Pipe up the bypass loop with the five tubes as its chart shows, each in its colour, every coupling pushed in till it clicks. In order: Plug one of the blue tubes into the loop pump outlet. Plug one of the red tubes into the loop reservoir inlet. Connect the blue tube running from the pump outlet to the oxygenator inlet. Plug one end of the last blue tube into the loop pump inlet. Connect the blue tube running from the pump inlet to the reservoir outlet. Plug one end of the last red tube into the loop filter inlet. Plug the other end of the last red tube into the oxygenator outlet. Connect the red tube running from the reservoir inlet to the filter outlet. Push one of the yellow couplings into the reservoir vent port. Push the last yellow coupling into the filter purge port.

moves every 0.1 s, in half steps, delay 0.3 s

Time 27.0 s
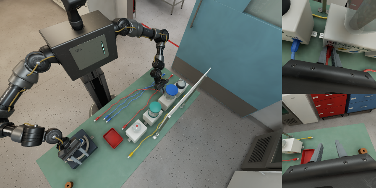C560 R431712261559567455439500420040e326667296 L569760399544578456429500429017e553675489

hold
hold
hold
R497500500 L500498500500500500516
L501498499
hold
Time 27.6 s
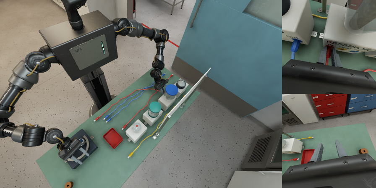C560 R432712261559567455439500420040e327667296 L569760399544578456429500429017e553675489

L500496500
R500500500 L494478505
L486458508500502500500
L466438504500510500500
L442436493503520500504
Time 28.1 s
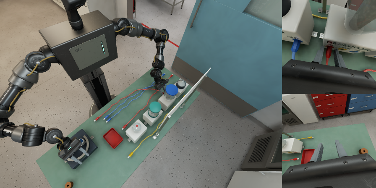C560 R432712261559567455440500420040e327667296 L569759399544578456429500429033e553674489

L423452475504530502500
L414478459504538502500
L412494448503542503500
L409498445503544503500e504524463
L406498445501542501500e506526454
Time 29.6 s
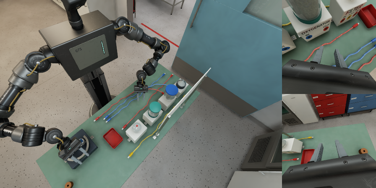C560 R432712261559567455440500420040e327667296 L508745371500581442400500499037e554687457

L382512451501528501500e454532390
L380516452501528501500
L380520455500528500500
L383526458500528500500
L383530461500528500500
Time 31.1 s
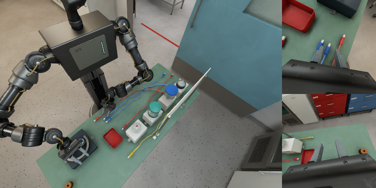C560 R432712261559567455440500420040e327667296 L442757345471582451414500552037e521705410

L501488499500506500500
L506480497499510501500
L510482493497512500500
L512496495499512501500
L510512496500508500500
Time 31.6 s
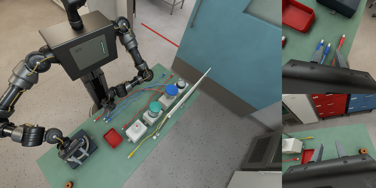C560 R432712261559567455440500420040e327667296 L442755345469582452416500554037e522704409

L507524499500504500500
L503522500
hold
L500500500
L500498500500500500464
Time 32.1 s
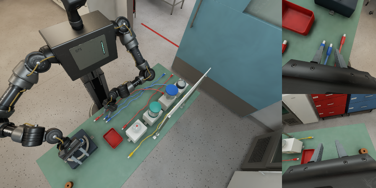C560 R432712261559567455440500420040e327667296 L444758344466582453419500559037e524703410

hold
hold
hold
hold
hold
hold
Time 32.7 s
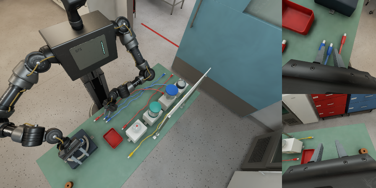C560 R432712261559567455440500420040e327667296 L444758344466582453419500559014e524703410

hold
L500500500500500500538
hold
hold
hold
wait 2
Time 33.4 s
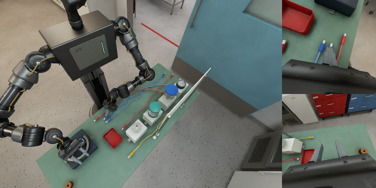C560 R432712261559567455440500420040e327667296 L444758344466582453419500559002e524703410

hold
hold
L500492503
L501478504
L505466506
L505462506
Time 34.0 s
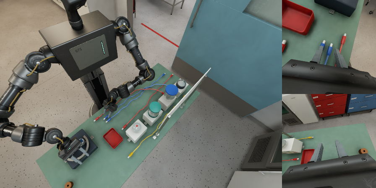C560 R432712261559567455440500420040e327667296 L444757344466582453419500559038e524703410

L504470504
L500480503
hold
hold
hold
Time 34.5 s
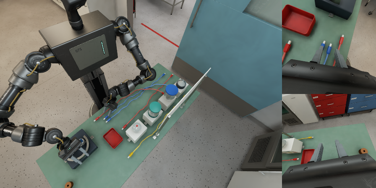C560 R432712261559567455440500420040e327667296 L445750345466582453419500559038e526700408

L496510498500494500497
L490522498501490499500
L486532499501488499500
L489530500500488500500
L493522501
L497512503
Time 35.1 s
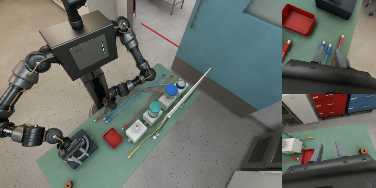C560 R432712261559567455440500420040e327667296 L444753345468582452417500556035e523702408

L500504500500498500500
hold
hold
hold
hold
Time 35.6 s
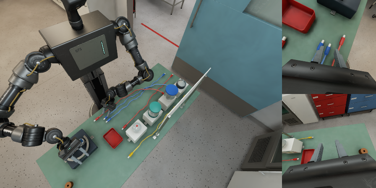C560 R432712261559567455440500420040e327667296 L442757345471582451414500551035e521705410

L499514499
L499528496
L499542496
L499544496497498500500
L497542497
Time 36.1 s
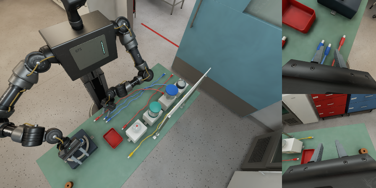C560 R432712261559567455440500420040e327667296 L442758345471582451414500551035e521705410

L499536499
L500522500500500500500
hold
hold
L500500500500500500465
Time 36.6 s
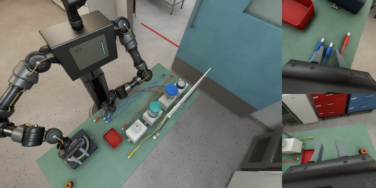C560 R432712261559567455440500420040e327667296 L442767344471582450414501551035e519708413

hold
hold
hold
hold
hold
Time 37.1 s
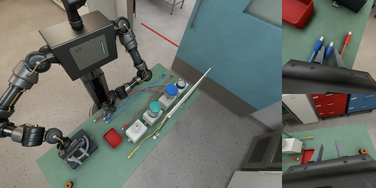C560 R432712261559567455440500420040e327667296 L442768344471582450414500551017e519708413

L503476500
L507452502500496500500
L532434508499486501500
L559436520497474503500
L585450528494464503500
L594464531494458503500
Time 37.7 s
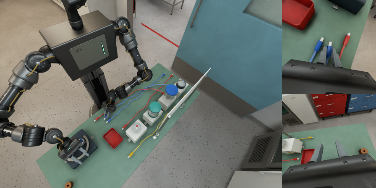C560 R432712261559567455440500420040e327667296 L442762344472582450413500549016e521707413

L596474531494456503500
L594476528496456501500
L592480524494456500500
L590482521497456500500
L588486519497456500500
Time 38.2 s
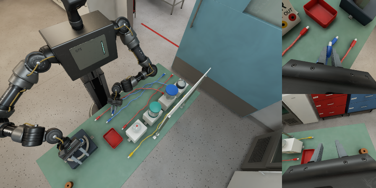C560 R432712261559567455440500420040e327667296 L462752350486579440402499521016e532705428

L587484515499456499500
L588490517499456499500
L587492521500456500500
L588498528501456499500
L589506538503456500500
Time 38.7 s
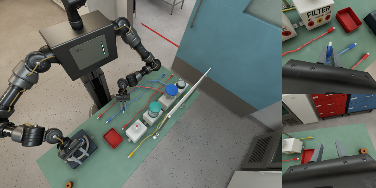C560 R432712261559567455440500420040e327667296 L481749355506578437401500490016e538703437

L593512548504456502500
L597520558506456503500
L596526566506458503500
L598526565506458503500
L593532548506464503500
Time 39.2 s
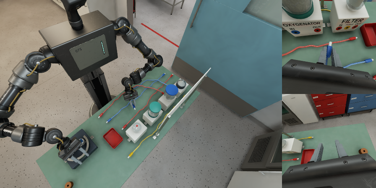C560 R432712261559567455440500420040e327667296 L504750363529579446412499452016e541702451

L581540529506472503500
L564532498501484499500
L545526481
L526516478500498500500
L510508488
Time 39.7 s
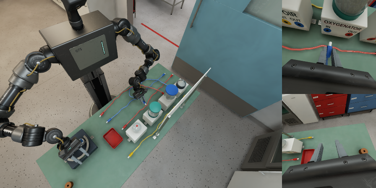C560 R432712262559567455440500420040e327667296 L525757374540582459429500429016e537706466

L501502499
hold
hold
hold
hold
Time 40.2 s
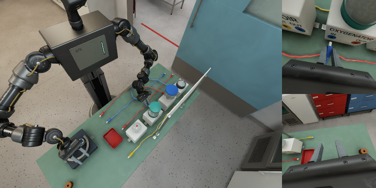C560 R432712261559567455440500420040e327667296 L530760371541582460431500428016e534707465

L504498496500498500500
L509498492
L513498488
L513500485499498499500
L515500486e489508494
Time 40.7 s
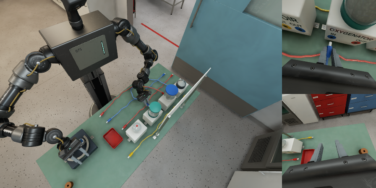C560 R432712261559567455440500420040e327667296 L530760371541582460431500428016e534707465

L516498485e485512495
L522500480497500503500e475520499
L531496469493500504500
L533498467485500511500
L533498467480500513500
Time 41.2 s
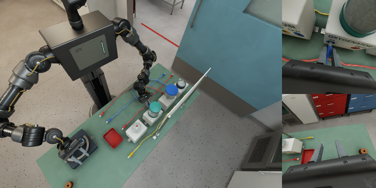C560 R432712261559567455440500420040e327667296 L533760367542582460432500427016e530711464

L531500469489498500500
R505504493 L527498473502498485500
L527498473500498492500
L525498474490500509500
L516498482491498508500
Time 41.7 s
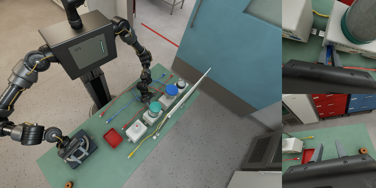C560 R431711263560566455440500420040e327667296 L535760365537581456431492428016e526714464

L510498491502498493500
R506506492 L504498496509498483500
L500498500508500488500
R503502497 L499498501503500494500
hold
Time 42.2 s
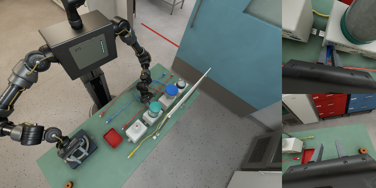C560 R431712262559567455440500420040e326666296 L535760365539582458431495427017e526714464

L500498500
R501500501
L499498501
L500498500501500499516
hold
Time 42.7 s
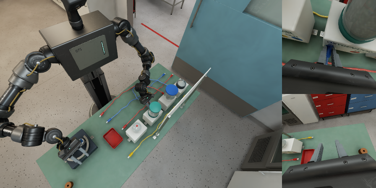C560 R431712261559567455439500421040e326667296 L535760365542582460431500427017e528713463

L503498500
hold
R499500499 L497488500
L488470505499500501500
L491448522499496501500
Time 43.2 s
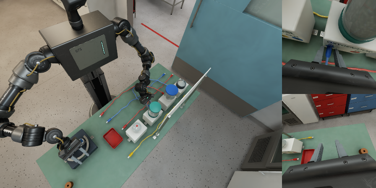C560 R432712261559567455440500420040e327667296 L535760366542582461431500427033e528713463

L498436548499488501500
L519444574499478499504e464510552
L540468591499468499500e513480564
L558492599500460497500e547456569
L565504603501458499500e542456570
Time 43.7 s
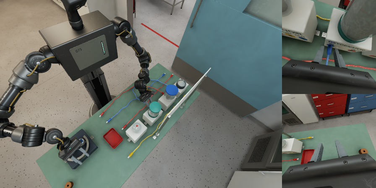C560 R432712261559567455440500420040e327667296 L534751371543582462435499424033e517718469

L564504602500456497500e528458566
L559502603500458500500e511468566
L554500603500458500500e496474564
R499500501 L551502606501458501500
L549500604501456501500
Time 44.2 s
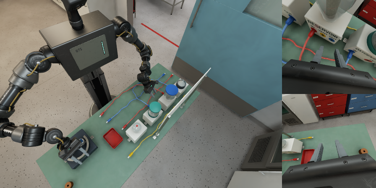C560 R432712261559567455440500420040e327667296 L547749394554581477461500408037e525709485

L548500603500458503500
L547500601500458503500
L542504602501458501500
L538506601503458500500
L538510601503458497500
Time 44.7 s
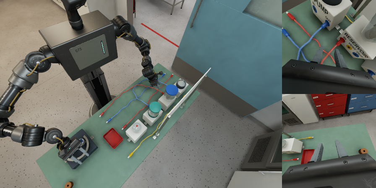C560 R432712261559567455440500420040e327667296 L559749418557582496494499400037e516707498

L538514601502458496500
L537518599502458493500
L533522598503458492500
L530522595506460489500
L525520583506464492500
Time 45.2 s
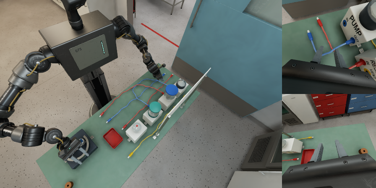C560 R432712261559567455440500420040e327667296 L568751442555582516528499404037e512703507

L520516566505472493500
L511512544503482494500
L505506523
L501502507501496499500
hold
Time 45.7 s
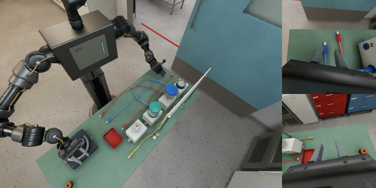C560 R432712261559567455440500420040e327667296 L574756461553577534554500416037e515698512

hold
hold
L500514500500502500500
L501528501500504500500
L501542501
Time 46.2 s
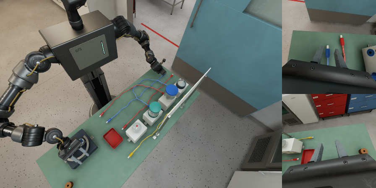C560 R432712261559567455440500420040e327667296 L575756463553576536556500417037e516697512

L503544500
L501542499499502501500
L500536500
L500522500
L500508500500500500500
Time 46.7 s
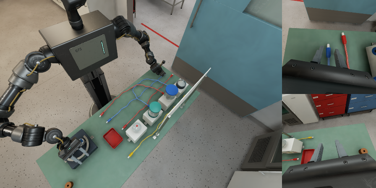C560 R432712261559567455440500420040e327667296 L575764463554576535555500416037e516698511

hold
L500500500500500500464
L500500500
hold
hold
hold
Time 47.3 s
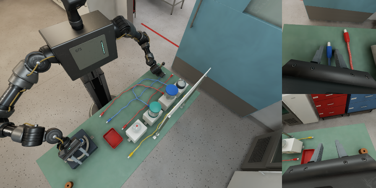C560 R432712261559567455440500420040e327667296 L575768463554577535554500416037e516699510

hold
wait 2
L500478500
L501454499500504500500
L509436492501516499500
L515438486501528499500
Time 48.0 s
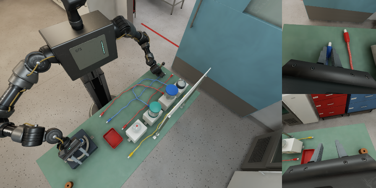C560 R432712261559567455440500420040e327667296 L575768463554577535554500416016e516698510

L521450481501538499500
L522468480501542499500
L522480477501544499500e457514512
L522484477500544497500e439530502
L519490480500542500500e428542493
